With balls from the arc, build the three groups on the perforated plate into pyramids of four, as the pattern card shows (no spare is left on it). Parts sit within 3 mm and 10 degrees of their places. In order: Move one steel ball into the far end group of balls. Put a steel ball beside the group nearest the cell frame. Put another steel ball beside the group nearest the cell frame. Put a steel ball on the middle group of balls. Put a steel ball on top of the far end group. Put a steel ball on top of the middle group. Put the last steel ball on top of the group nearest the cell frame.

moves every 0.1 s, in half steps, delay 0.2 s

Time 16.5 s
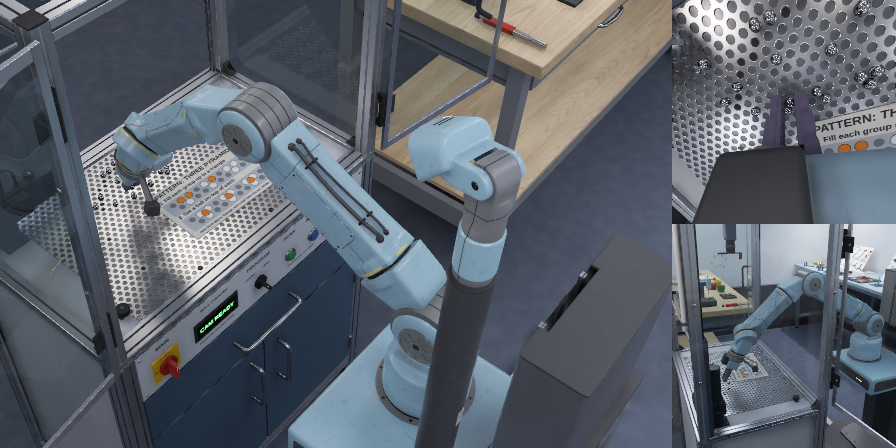C547 R409821567471590533574500567011e478729511

R500504500500500500506
hold
R500500500
hold
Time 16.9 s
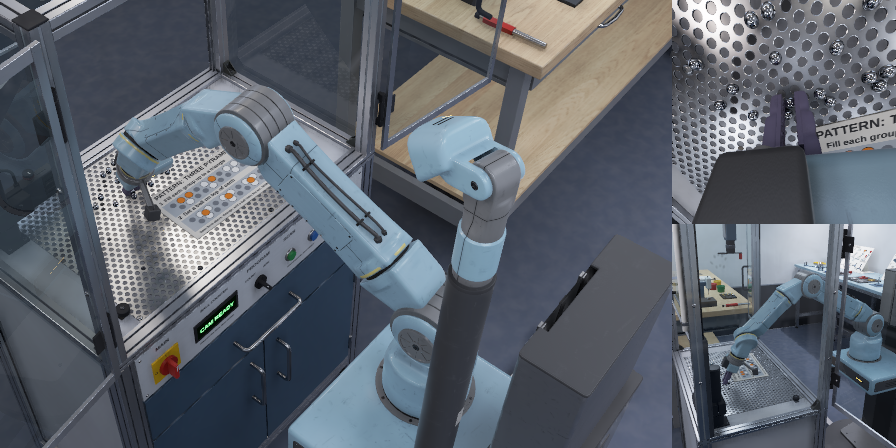C547 R408823567471590533574499567011e477730511

hold
R500498500
R499494498
R499486498
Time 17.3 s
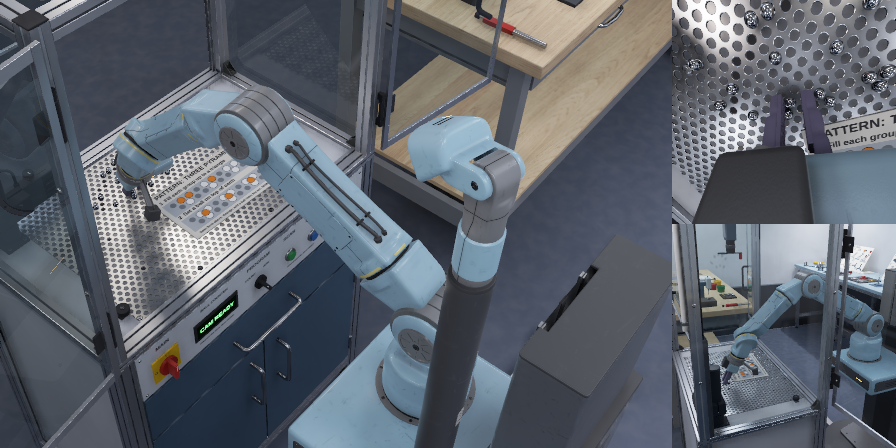C547 R408823567471590533574500567017e477730511

R498480501500498500500
R501480515500488500500
R507482530498478501500
R512484543498470501500
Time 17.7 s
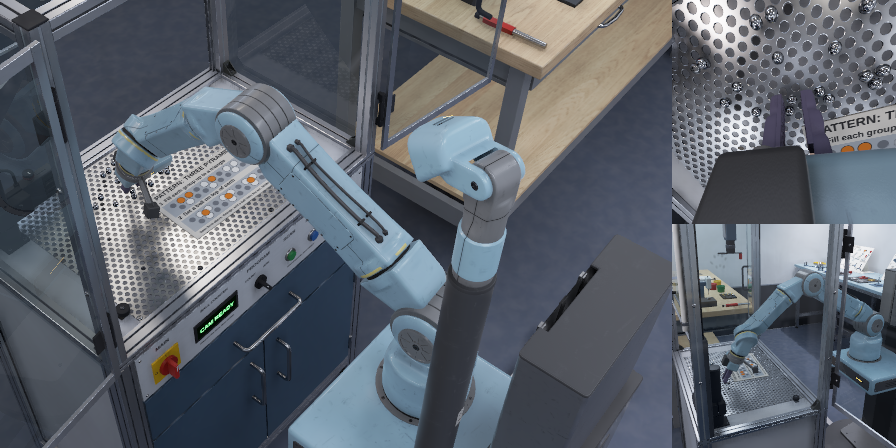C547 R408820566471590533574500568017e478729511

R512488551501466502500
R512492555501464502500
R514494559499462503500
R515496558498462501500
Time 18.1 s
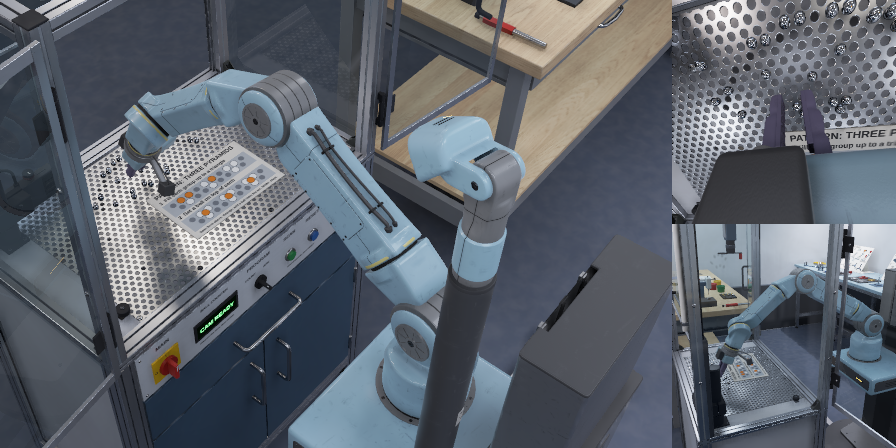C547 R410817575464590526558500581017e487730522

R515500556500462500500
R515502556501462502500
R515506556499462503500
R513508552498464501500
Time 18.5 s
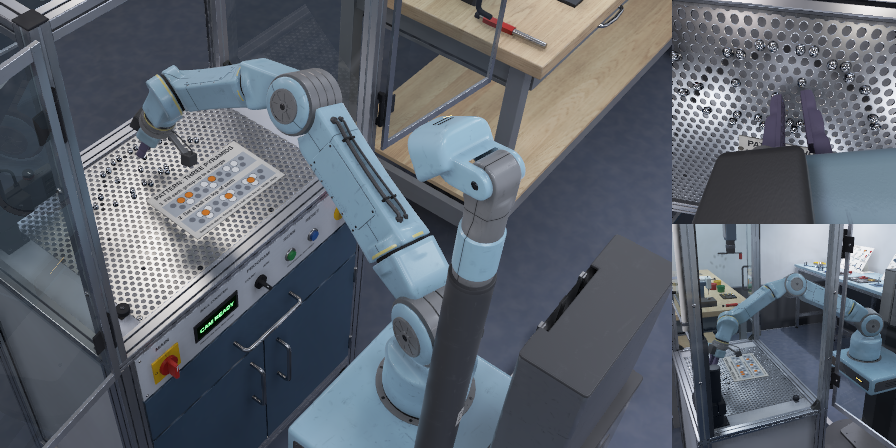C547 R413816587458590515532500595017e496740537

R511510546500468500500
R508508532501478502500
R506508519501486502500
R503504510
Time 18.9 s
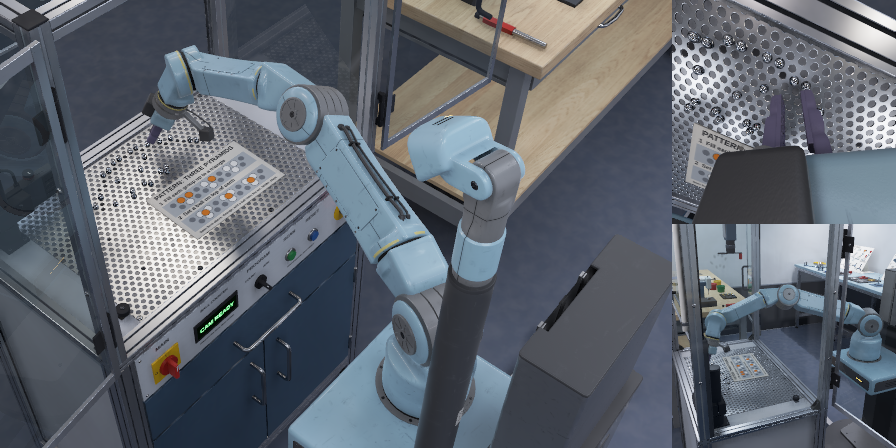C547 R416817599455589503506500600017e499755545

R499502503500498500500
hold
hold
R503512501
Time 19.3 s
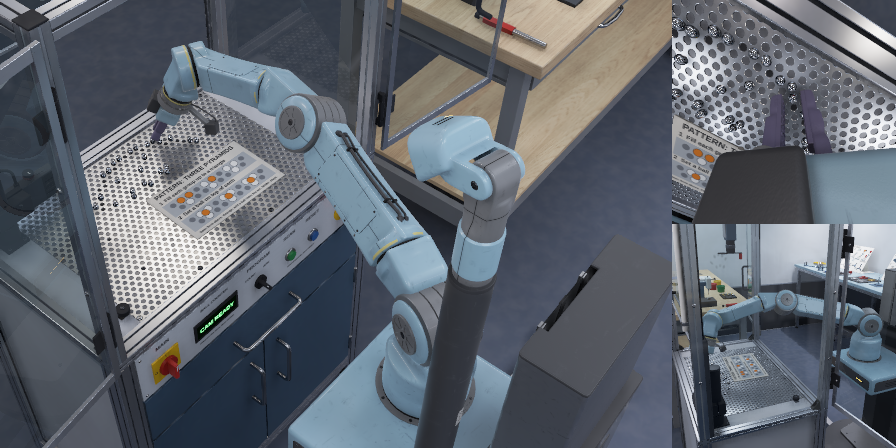C547 R417818602454589500500500600017e498759546

R503522501
R503522501
R500516500
R499508503
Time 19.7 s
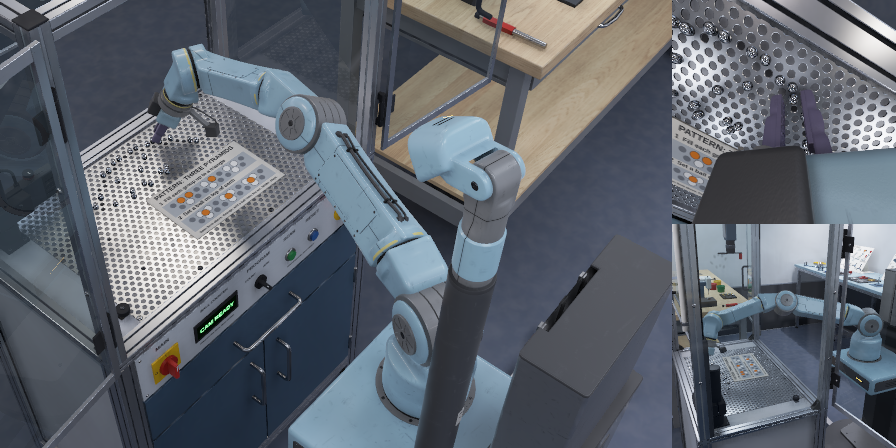C547 R417820602455589500500500600017e498760546

R499504503
hold
R500500500500500500493
hold
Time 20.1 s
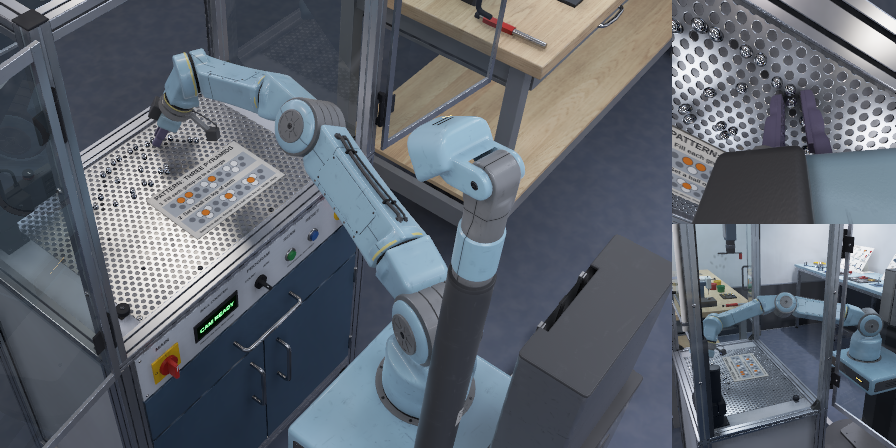C547 R417823602455589500500500600017e498762546

hold
R500500500500500500497
hold
hold
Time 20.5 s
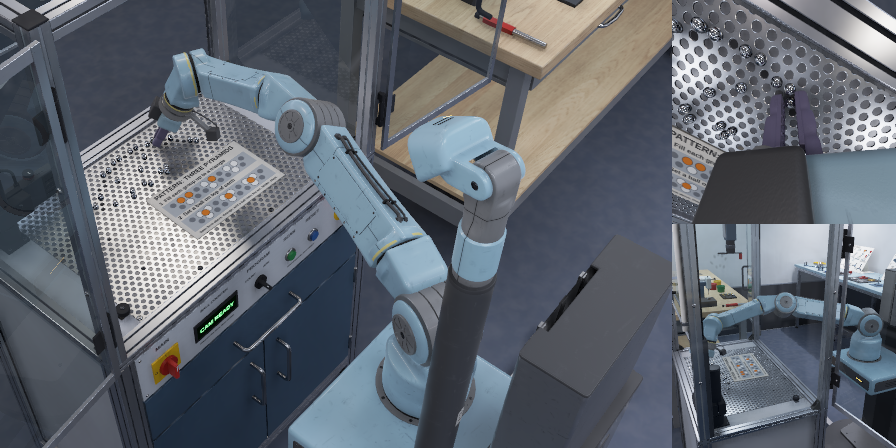C547 R417823602455589500500500600011e498762546

R500498500
R500488500
R500476496500498500500
R495472473500494500500
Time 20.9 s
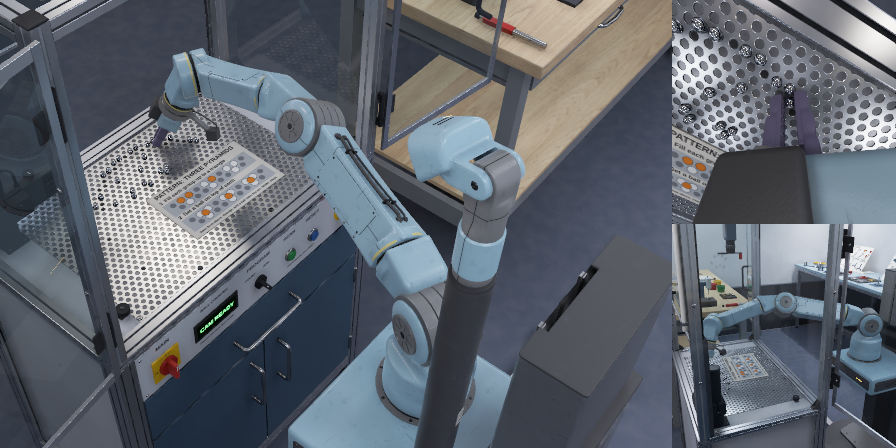C547 R417822602455589500500500600011e498762546

R487476448500488500500
R479480425500482500500
R478486409499480498500
R475494400499478498500e507454483
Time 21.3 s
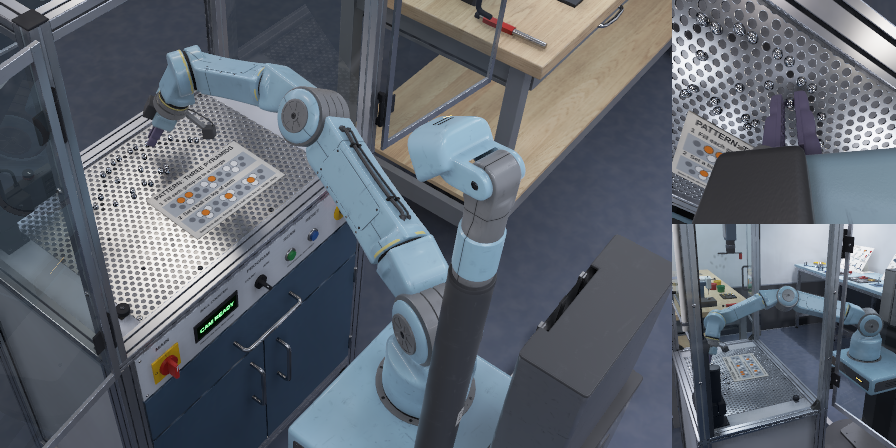C547 R415817594455589497493500600011e499755545

R475500400500478500500e501464486
R478506409500480500500e497474486
R480508422499482498500
R485510444499486498500
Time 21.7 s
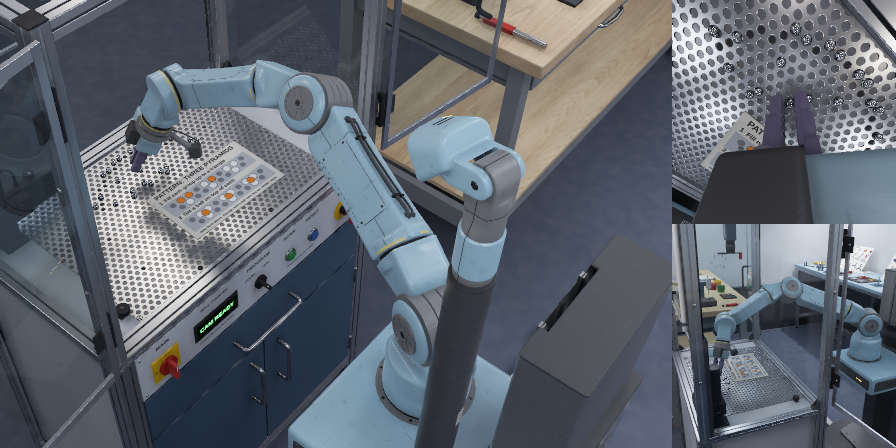C547 R410816573456589490477500597011e500745542

R492508464500492500500
R498504483500496500500
hold
hold
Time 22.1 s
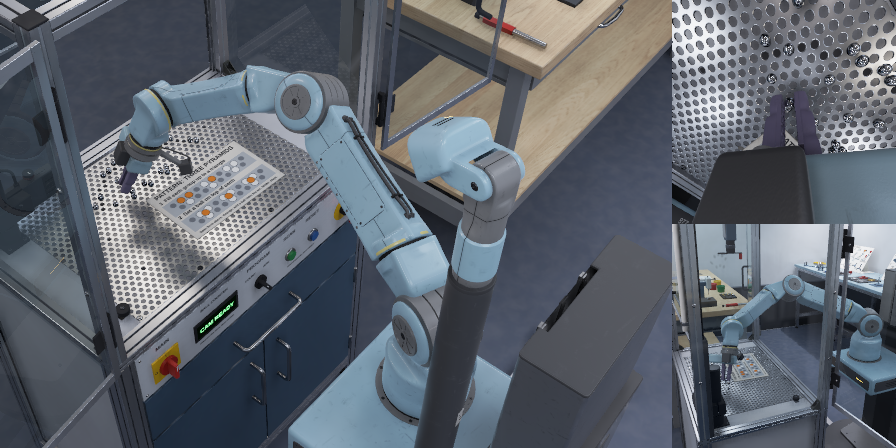C547 R408818562458590486469500595011e499742539

hold
R500512500
R500524500
R500524500
R500514500
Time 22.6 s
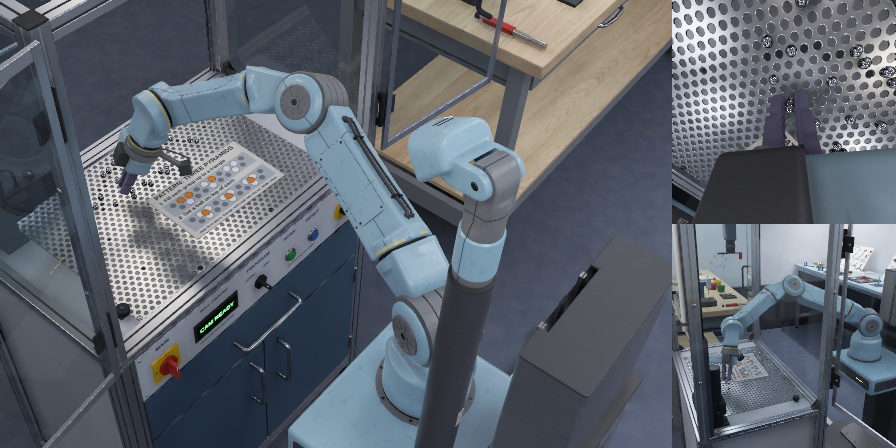C547 R407819562458590486469500595011e498743539

R500508500
R500504500500500500506
hold
hold
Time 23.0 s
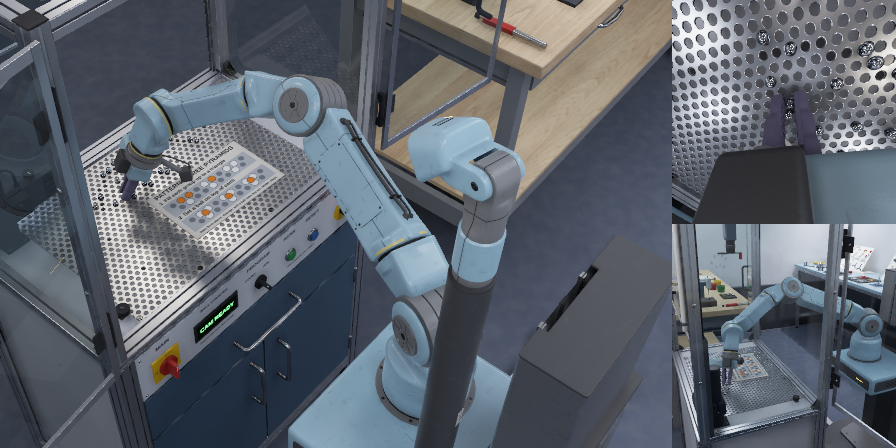C547 R407823562458590486469500595011e498745540

hold
hold
R500498500
R502496499
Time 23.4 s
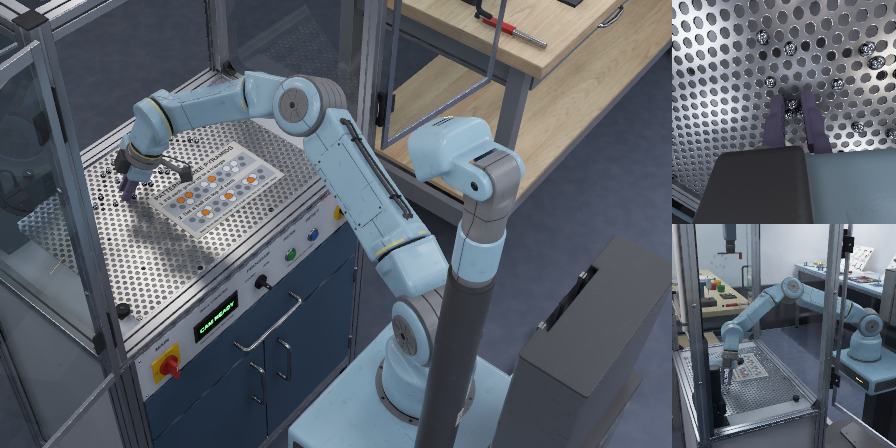C547 R407823562458590486469500595017e498745540

R502488499
R501480502500502500500
R510478518500512500500
R520480537500522500500
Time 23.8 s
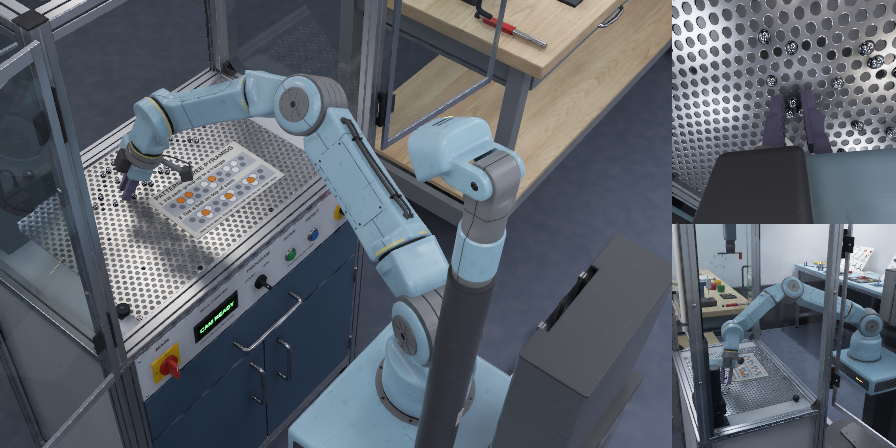C547 R408822562458590486469500595017e498744540

R531484553500530500500
R536486562501534502500
R539490568501538502500
R539494568500538500500
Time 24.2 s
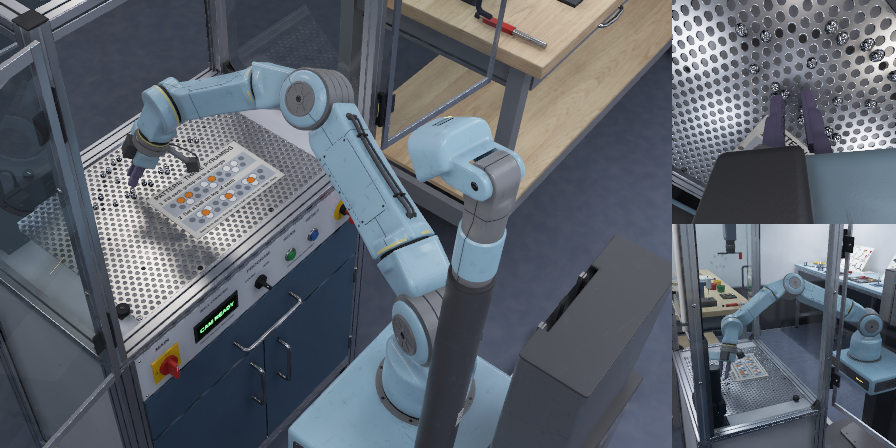C547 R412817569456590492483500599017e501740540

R539498568500538500500
R539500568502536499500
R540504569500538500500
R538504566500538500500
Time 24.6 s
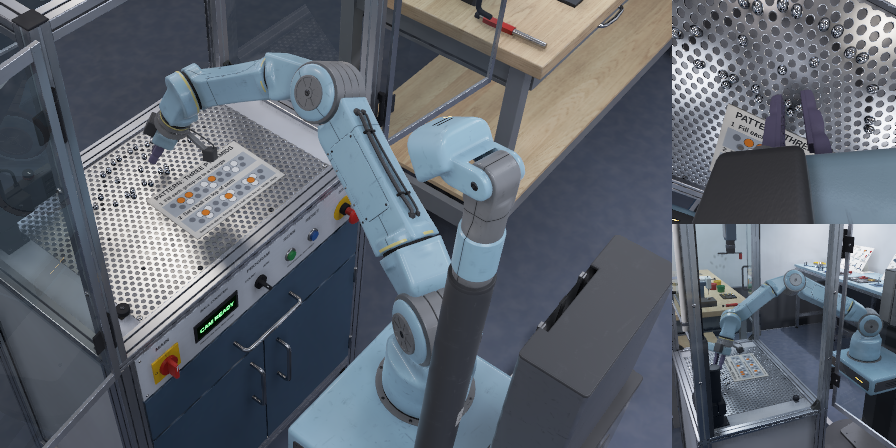C547 R420816584455589505512500599017e505737540

R538506561500534500500
R532508555503530501500
R526510543502524499500
R513508525500514500500
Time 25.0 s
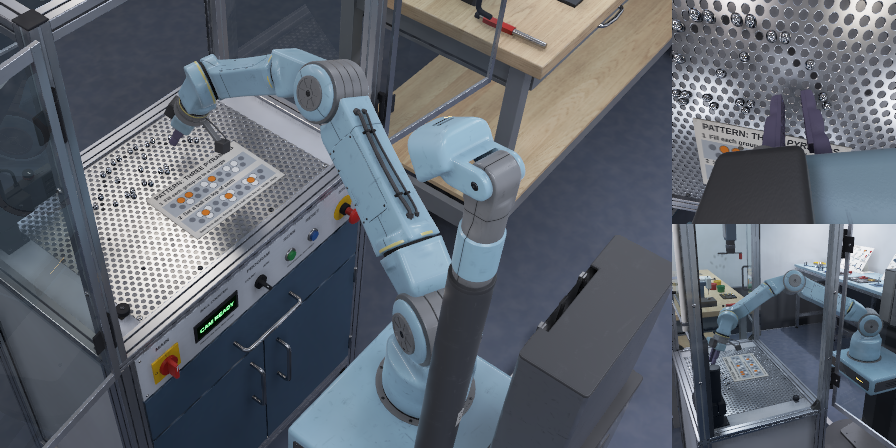C547 R429816598458589517538500592017e506737541

R506504511
R502500504500502500500
hold
R500500500
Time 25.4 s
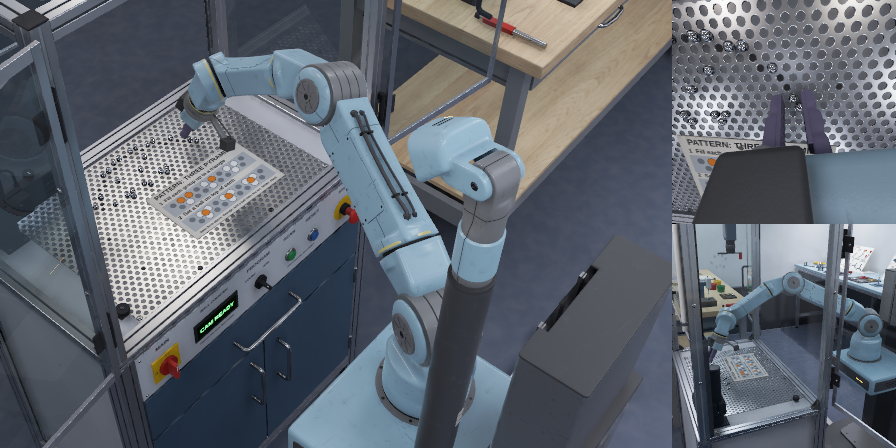C547 R433818604460589522549500587017e506739542

R500502500
R500512500
R500522500
R500522500
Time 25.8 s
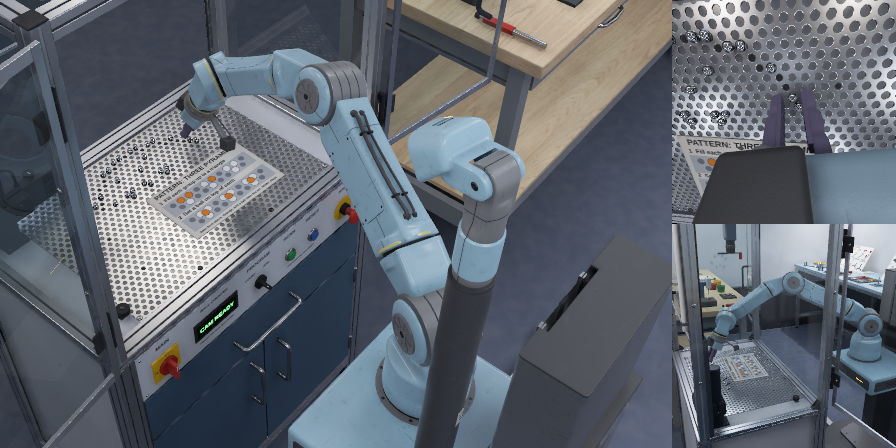C547 R433818604461589522550500587017e506739542

R500516500
R500508500
R501504502
hold
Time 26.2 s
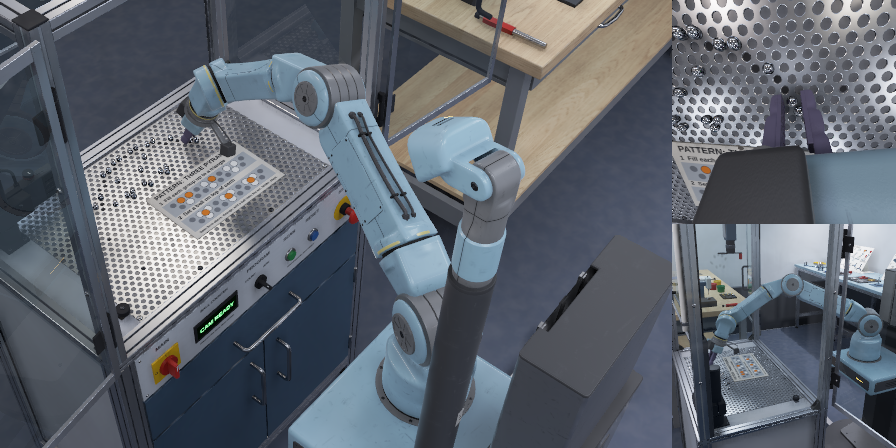C547 R432822604461589522549500587017e505741543

R501500502500500500493
R500500500
hold
R500500500500500500497
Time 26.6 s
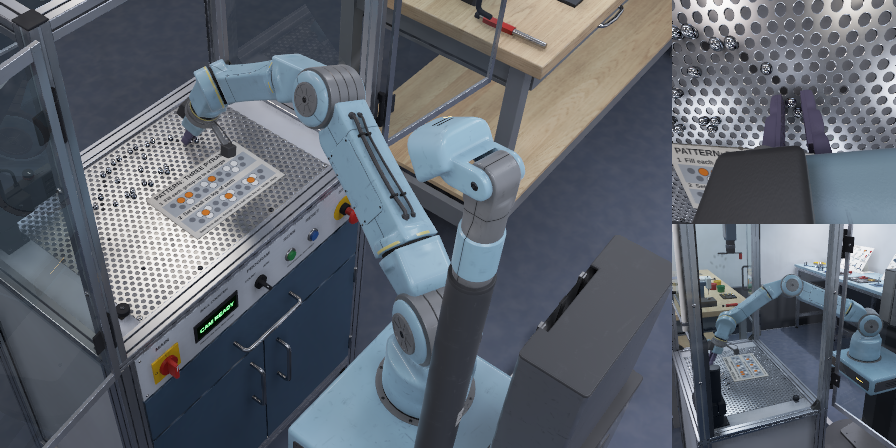C547 R433823605461589522549500587014e505741543

hold
hold
R500494500
R500482500
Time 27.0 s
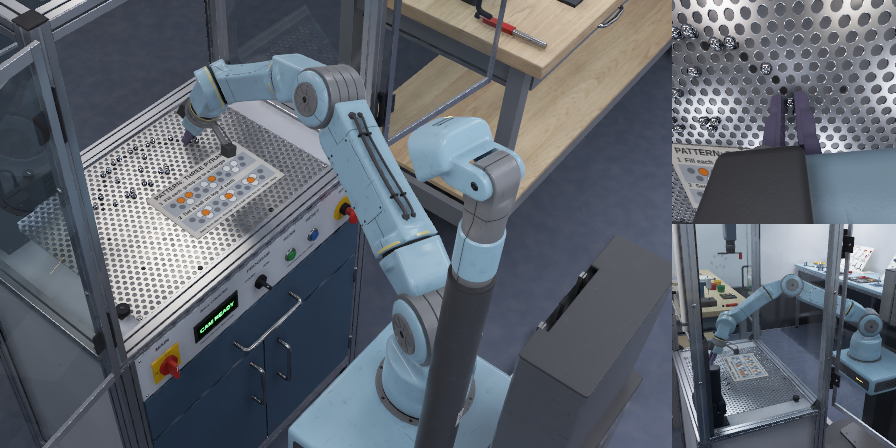C547 R433823605461589522549500587011e505741543

R498474496500506500500
R492478490500516500500
R488486482500524500500
R486488478502530499500
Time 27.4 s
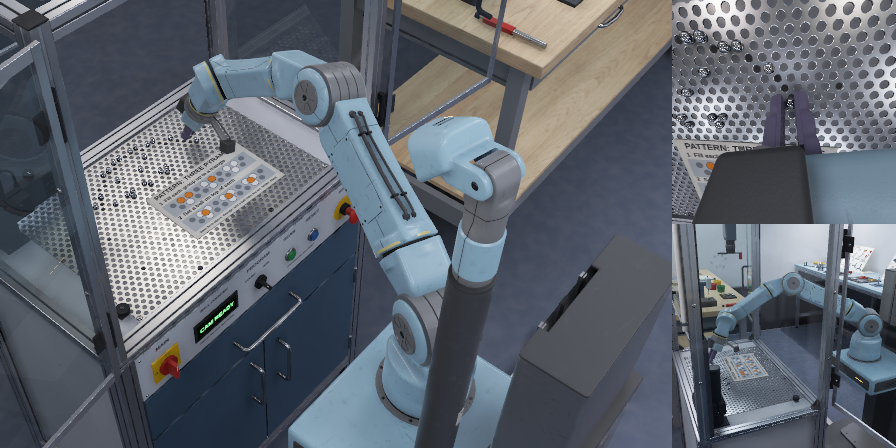C547 R432819604461589524553500585011e505739542

R484490475499534498500
R482492471499534498500
R483494473500534500500
R482494471502534499500
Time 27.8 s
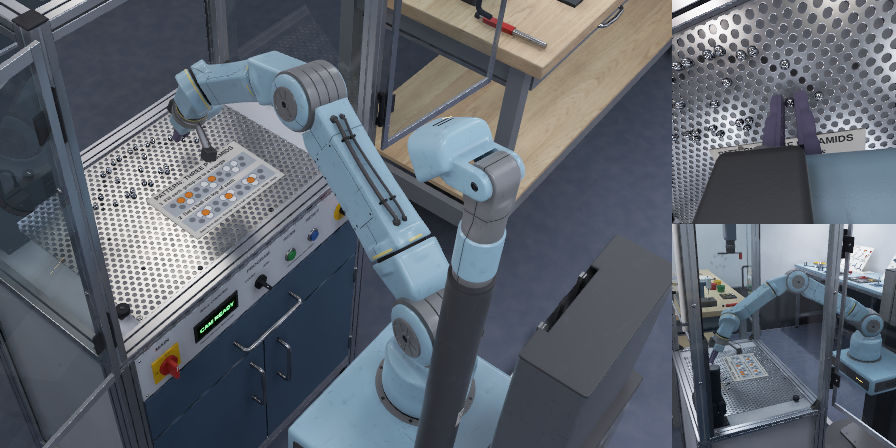C547 R429817599468589531571501571011e498734534

R482498471501534497500
R481498469500534500500
R484498470500534500500
R484500470499536498500
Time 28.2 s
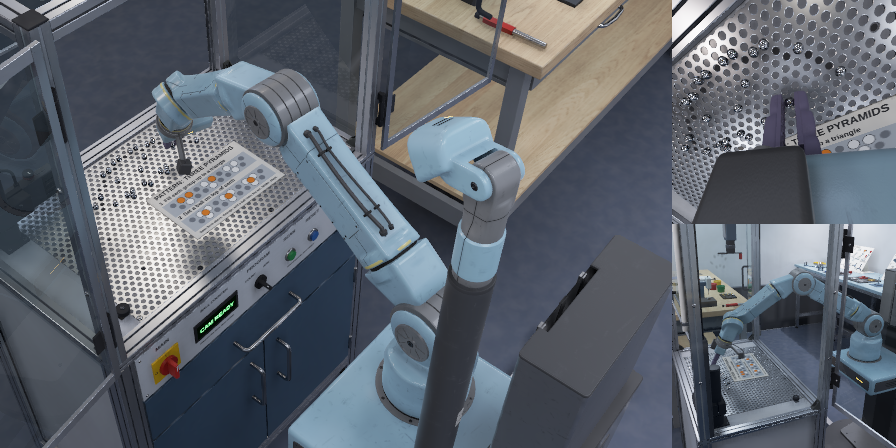C547 R425816593477589539586500550011e487731523

R481502469500536500500
R482502471502534499500e463512461
R483502468501534497500
R484504470499534498500
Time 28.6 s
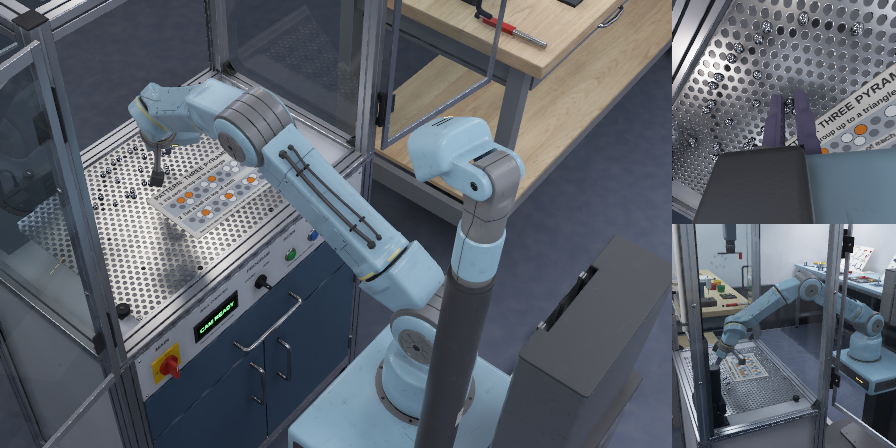C547 R421816586488589543597501525011e477732512

R484506470500532500500
R487508475500530500500
R488508482500524500500
R492508486500516500500
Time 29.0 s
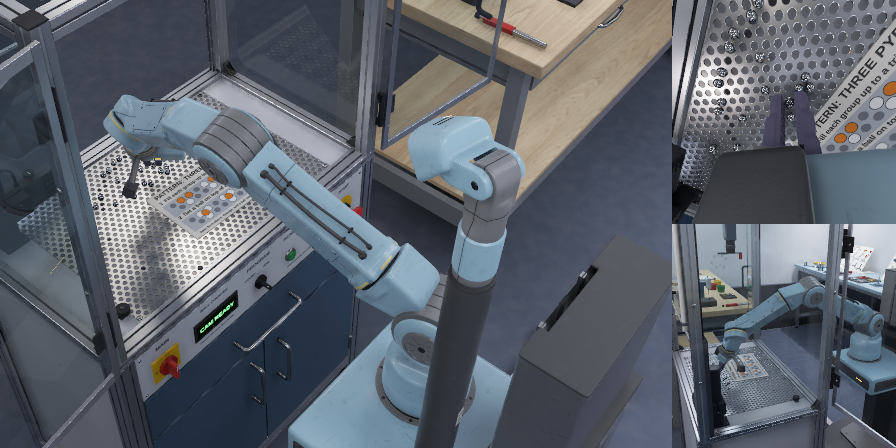C547 R418817579500590544600500501011e470736504

R495504491500508500500
hold
hold
hold
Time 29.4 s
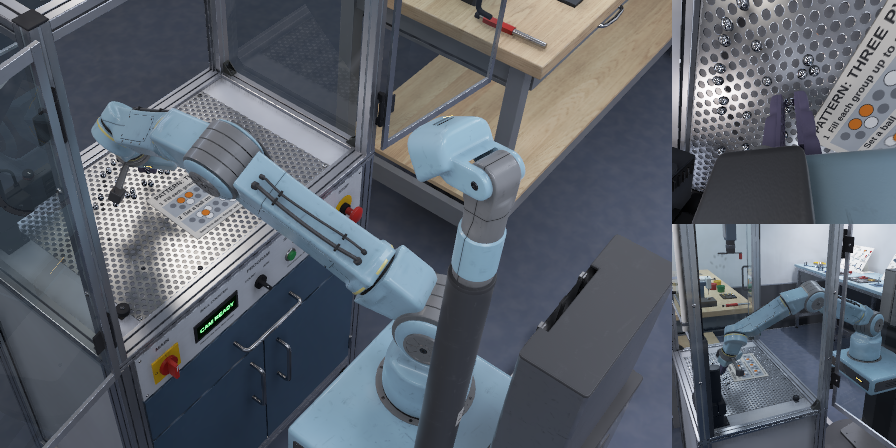C547 R416818577504590544600500490011e466739501

hold
R500514500
R500526500
R500526500
R500514500
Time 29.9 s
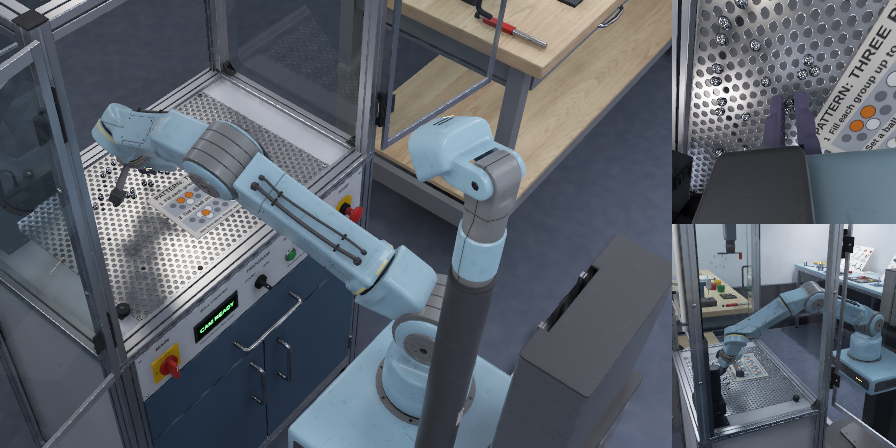C547 R416820577504590544600500490011e466740502

R502506499
R500504500500500500506
hold
R500500500
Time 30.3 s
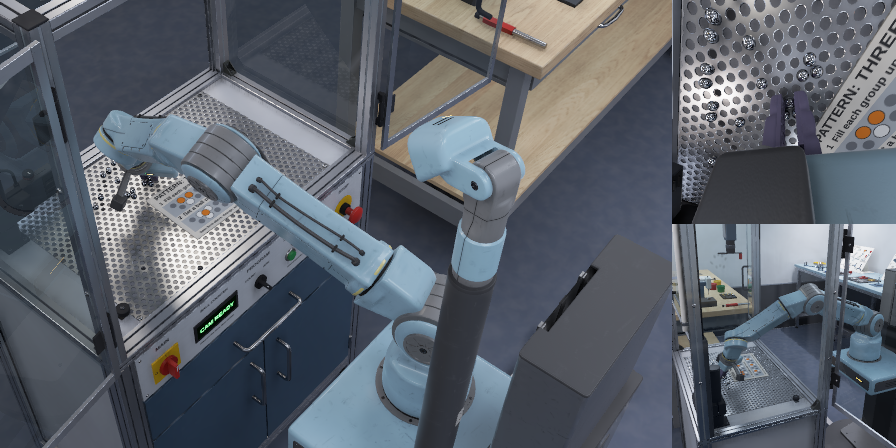C547 R416823577504590544600500490011e465742502

hold
hold
R500498500
R498496501
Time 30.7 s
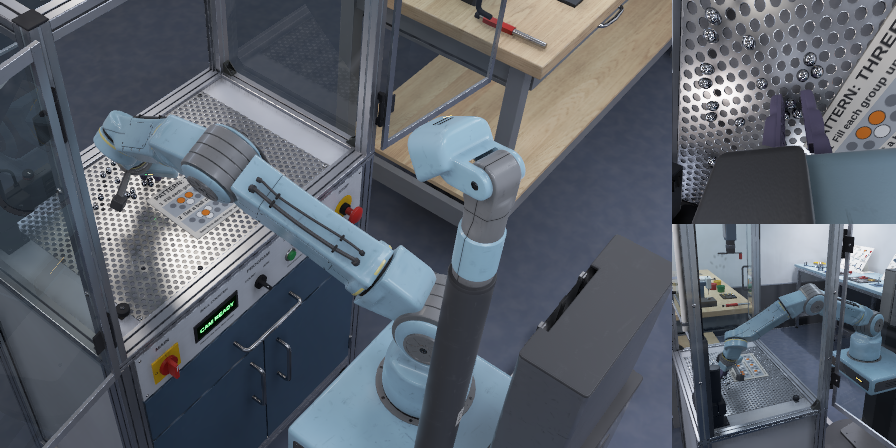C547 R416823577504590544600500490017e465742502

R498488501
R499480503
R508476514500492500500
R518478529500482500500
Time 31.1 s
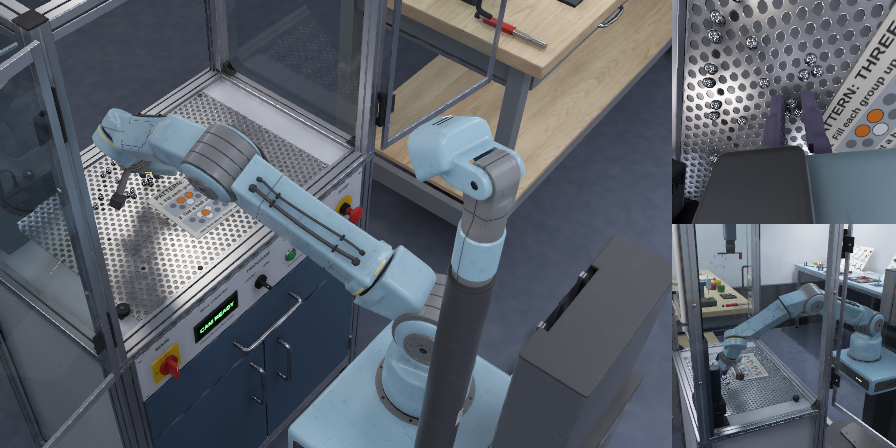C547 R416821577504590544600500490017e465742502

R530484543500474500500
R535488552500470500500
R539492554500468500500
R540496556500468500500
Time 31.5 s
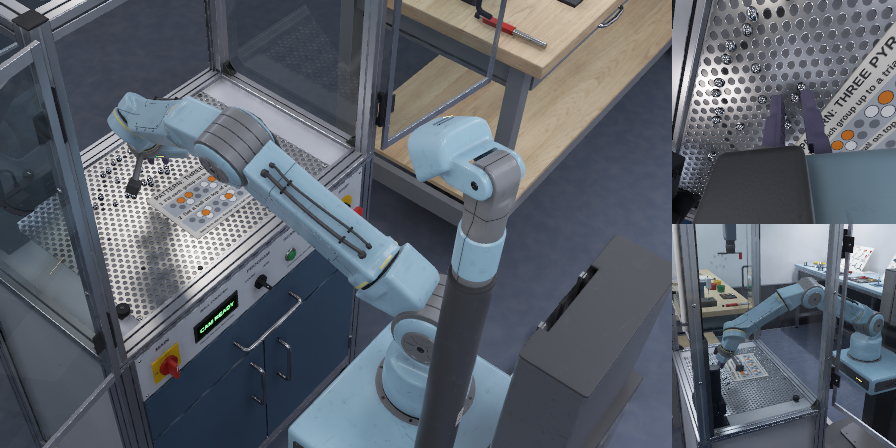C547 R421817584498590544600500505017e470737506

R540502556501468502500
R538504557501468502500
R536506549500472500500
R529508541500476500500
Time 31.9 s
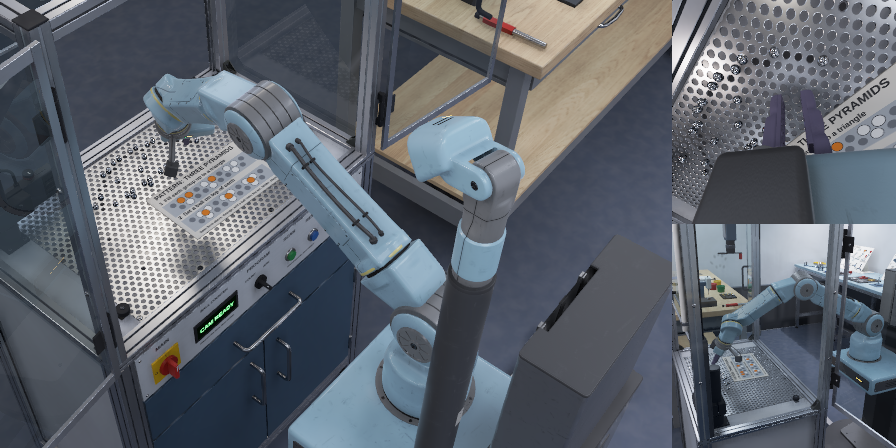C547 R429817597487589543596500529017e480733518

R521510530500482500500
R512506518501488502500
R504504507
R504502503
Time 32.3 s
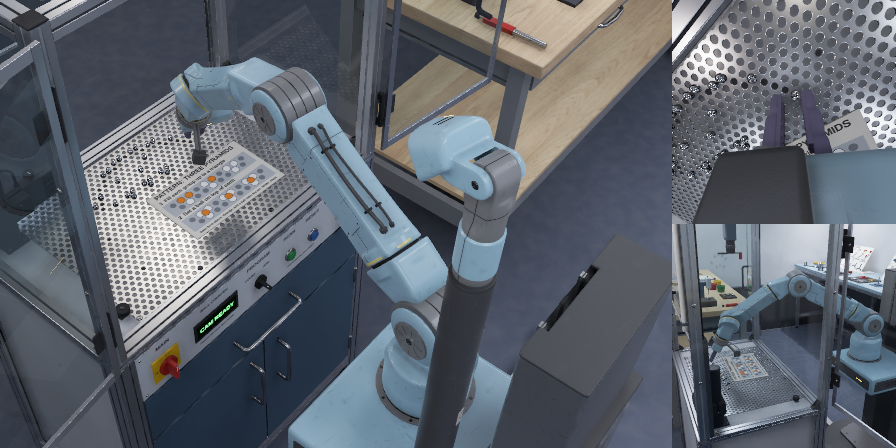C547 R435818605480589541590500545017e490734528

hold
R500500500
R500502500
R500510500
R500520500
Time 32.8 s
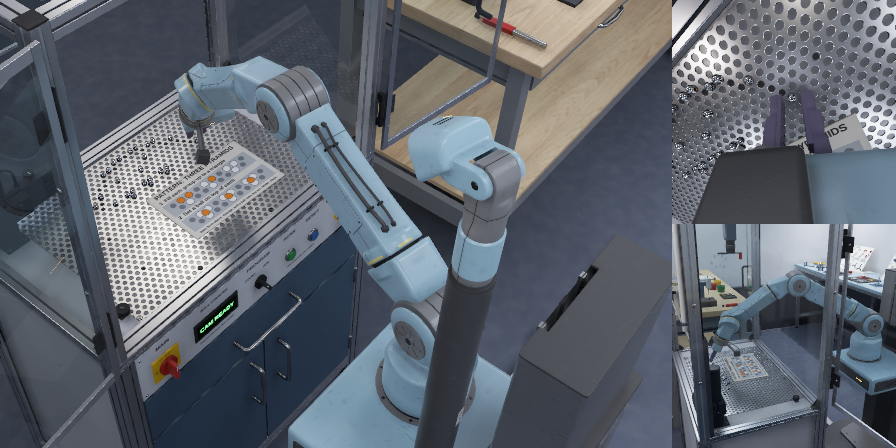C547 R436818605479589541589500546017e491734529

R500522500
R501516502
R503506501
R503504501
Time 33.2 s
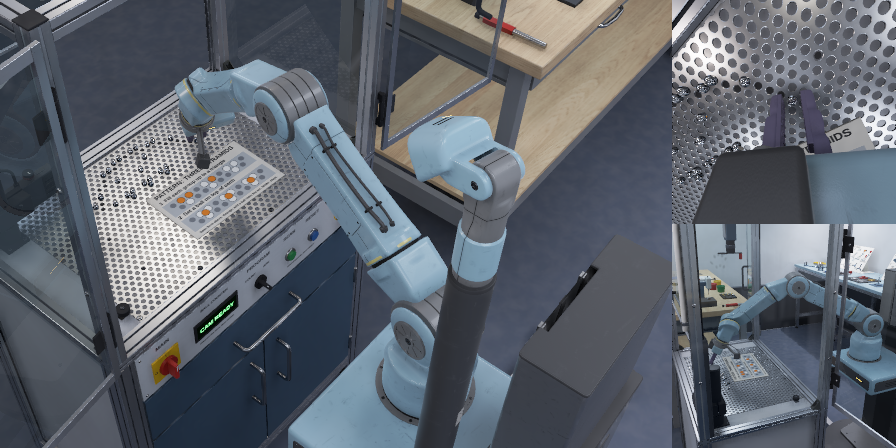C547 R436822605479589541589500546017e490736530

hold
hold
R500500500499500498493
hold
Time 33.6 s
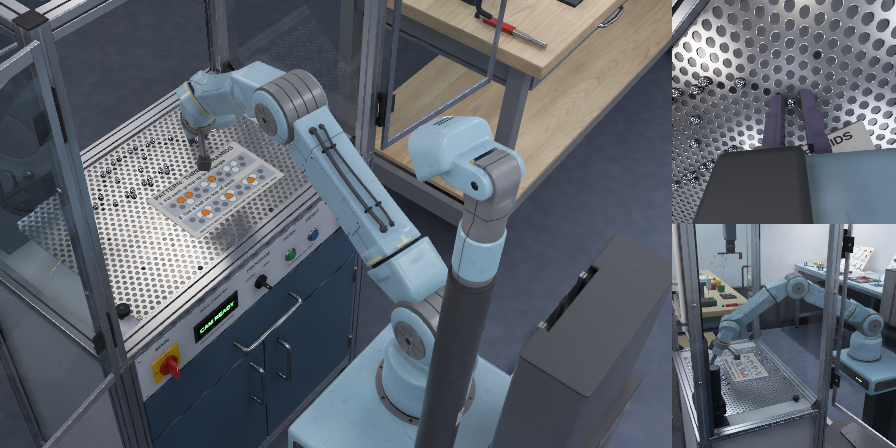C547 R436823605479589541589500546017e490737530

hold
hold
hold
hold
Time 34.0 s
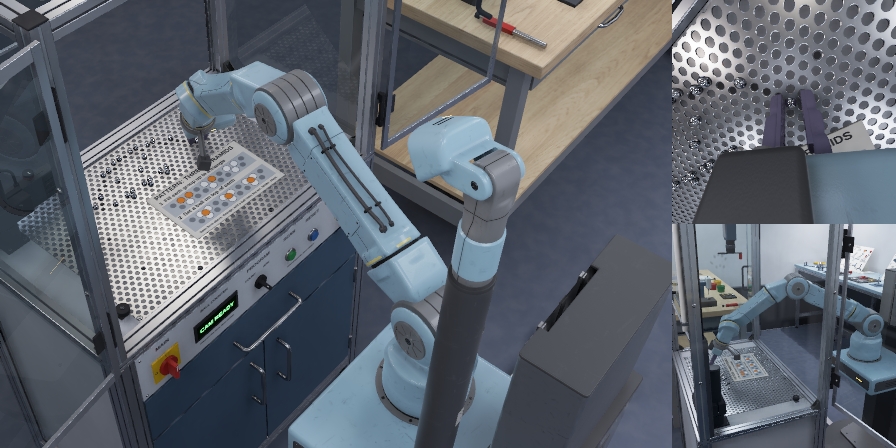C547 R436823605480589540589500546017e490737530

hold
R500498500500500500497
hold
R500500500
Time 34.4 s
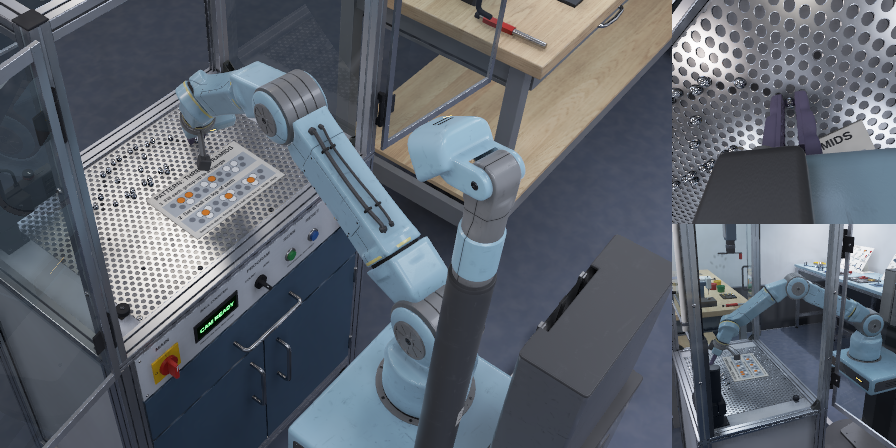C547 R436823605480589540589500546011e490737530

R500498500
R500488500
R499476498500498500500
R492468489500492500500
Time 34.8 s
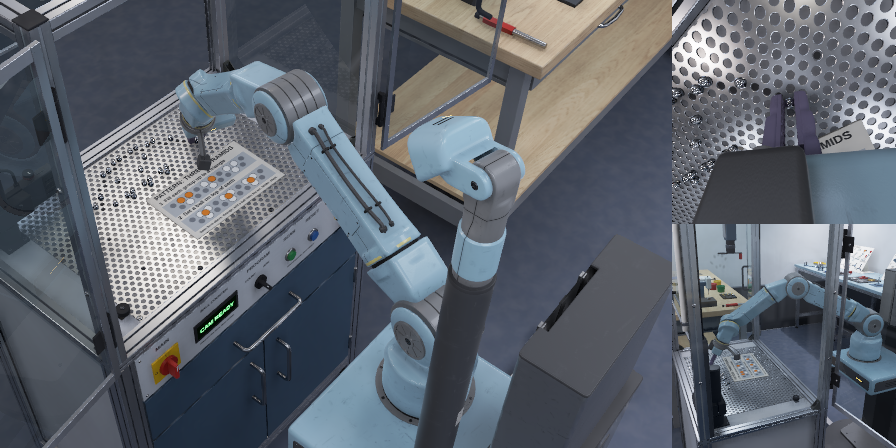C547 R436823605480589540589500546011e490737530

R484468475500484500500
R474472457498476501500
R469478447498472501500
R465488440500470500500
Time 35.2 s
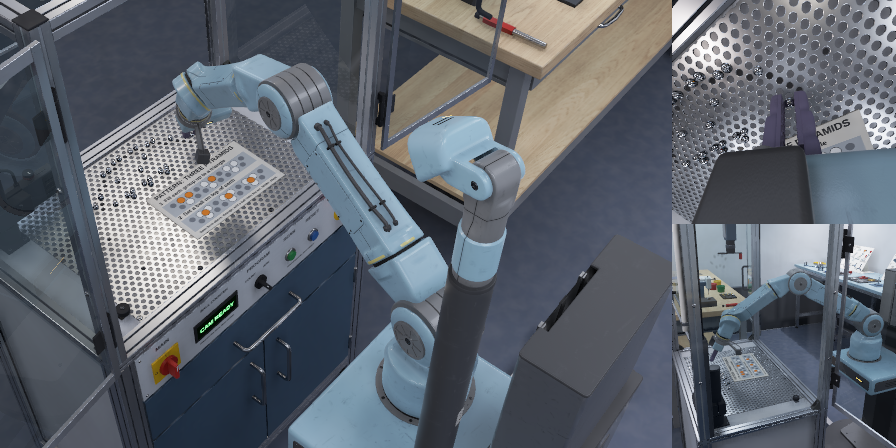C547 R433816602476589539585500553011e492732528

R463496436499470498500
R467504443497472499500
R472510454498478501500
R483510468500484500500
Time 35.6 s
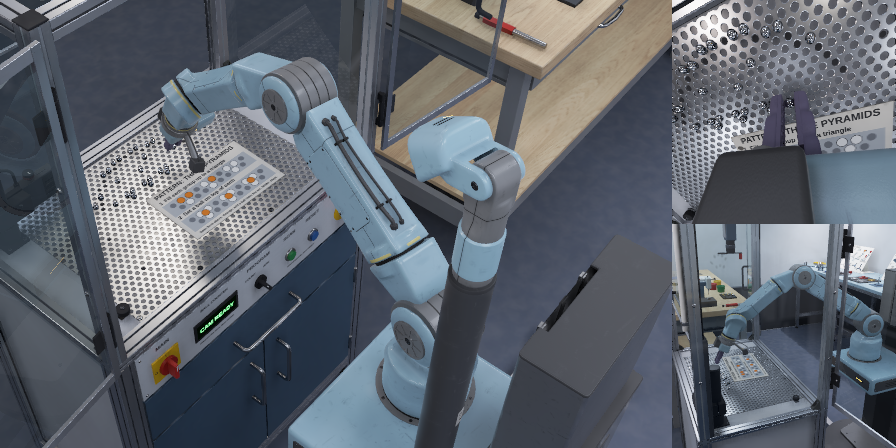C547 R426814588469590532571500571011e493727525

R489508479500490500500
R495504491
R499504498
hold
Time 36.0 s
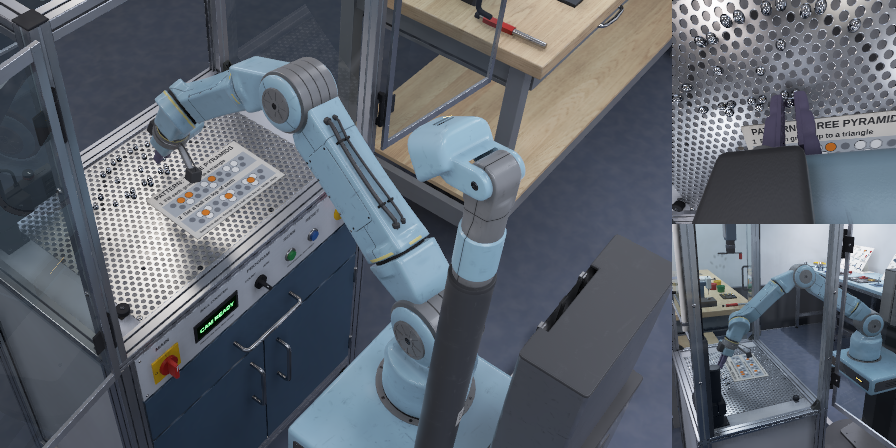C547 R422816582465590528563500578011e493726525

R500500500
R500502500
R500514500500498500500
R502526499
R502524499
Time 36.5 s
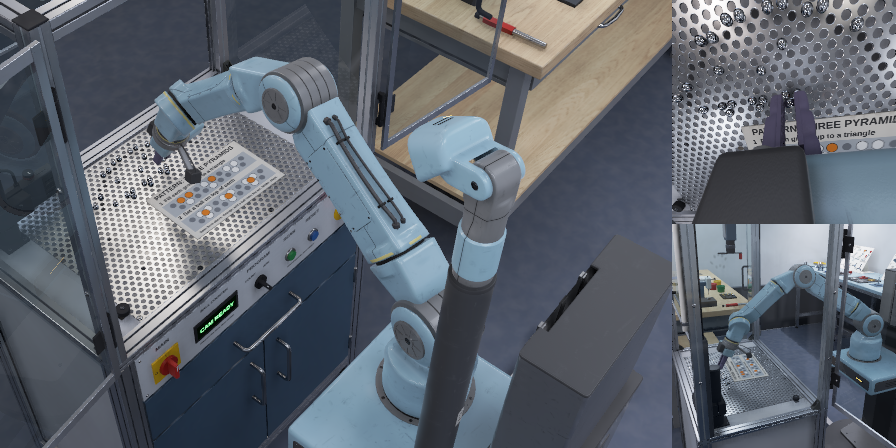C547 R422816582465590528563500578011e493727525

R500514500
hold
R500504500500500500506
hold
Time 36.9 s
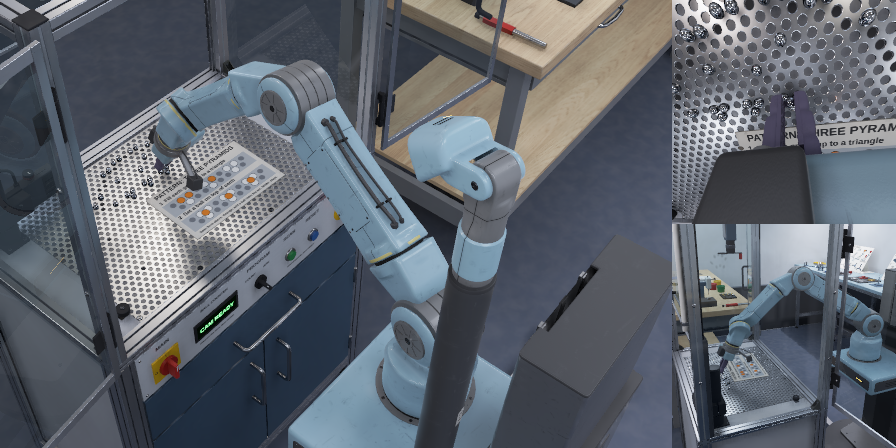C547 R422820582465590528562500578011e493729526

hold
hold
hold
R500498500
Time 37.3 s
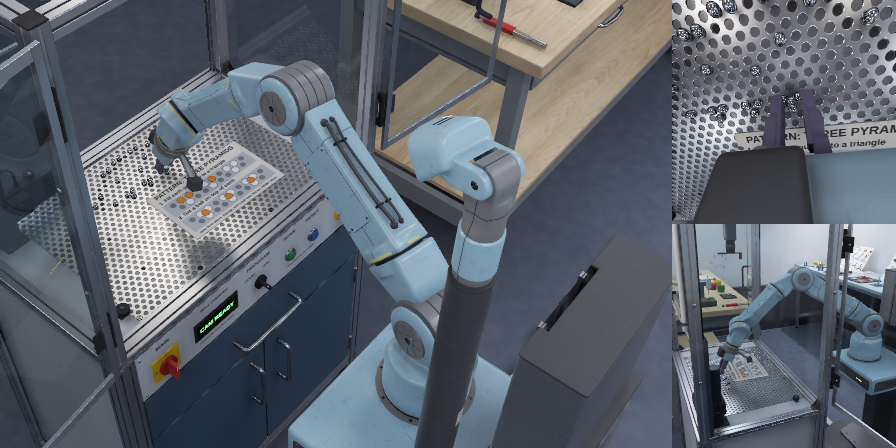C547 R422821582465590528562500578017e492729526

R499494498
R499486498
R499480503
R500476521
R501474543
